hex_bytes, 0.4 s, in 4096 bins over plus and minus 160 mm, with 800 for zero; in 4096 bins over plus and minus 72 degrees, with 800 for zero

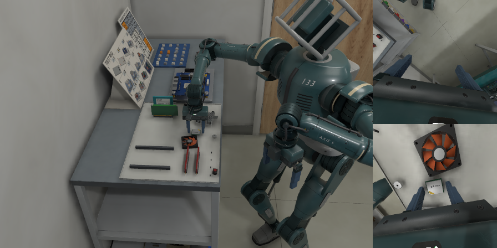R 1 1038 1282, 0 100 0, -100 1 9, 53. L 250 802 775, 0 100 0, 50 0 -87, 110. Base. Camera 1916, -3 62 79, 100 4 0

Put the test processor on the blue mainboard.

8027FF7FC800800800B2F800800800800800800000800800800
